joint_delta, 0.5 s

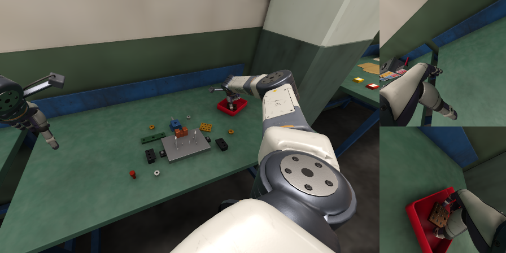R joints 84 69 -120 44 72 -44 50, 472 -810 19, -22 -14 -97, 51 -86 1, 40, tips 13 9 125, 15 83 125, 6 44 63, -10 43 56, -22 41 51. L joints 83 14 -66 87 47 -96 62, 625 -2 253, 0 0 -100, -100 0 0, 96, tips 15 12 123, 21 -106 124, 4 -106 125, -13 -107 122, -28 -104 102. Torso joints 715. Base. Head -46 43. Camera 108 -60 582, 51 -53 -68, -72 -69 0

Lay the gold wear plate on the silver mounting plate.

R582545521568444426485503t502498500i500503500m500499510r500498505l501498507 B500500500 E500500
